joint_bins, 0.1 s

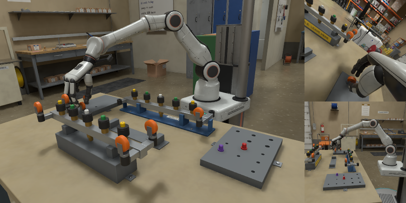R joints 22 32 78 23 47 -68, 776 -180 70, 6 2 -100, 97 22 6, 32, tips 21 40 177, 34 93 178, 9 93 178, -14 57 93, -30 56 85. Torso joints 404. Base. Camera 1085 815 402, -56 -76 -33, -79 61 -5

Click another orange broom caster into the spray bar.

128 128 128 128 128 128 55 128 130 128 128 125 128 128 126 128 128 128 128 128 128 128 128 128 128 128
